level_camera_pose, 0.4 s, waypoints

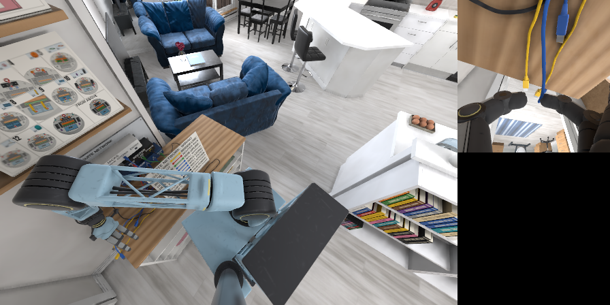R -656 1004 60, -2 94 -35, 97 -6 -22, 20, tips 0 -23 158, 30 125 157, 0 20 160, -30 125 157. Base. Camera 1898, 0 84 54, 100 0 0
R336751265498594465597494478020t500500500i500500500m500500500r500500500 B500500500

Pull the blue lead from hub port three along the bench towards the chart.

R336751265498594465597494478009t500506500m500495500
